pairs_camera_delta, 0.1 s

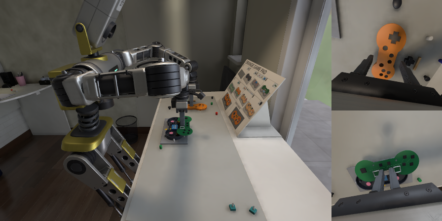R 76 52 804, 6 90 43, -10 43 -90, 15. L 154 -54 1061, 7 90 43, 12 -44 89, 74. Base. Camera 470, -7 -90 -43

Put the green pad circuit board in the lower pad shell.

R: position x=-13 y=-3 z=+8 rotation rx=+0.0 ry=+0.0 rz=-0.1 grip=-15 | L: position x=+0 y=+0 z=+0 | base forward=+0 left=+0 turn_left=+0.0
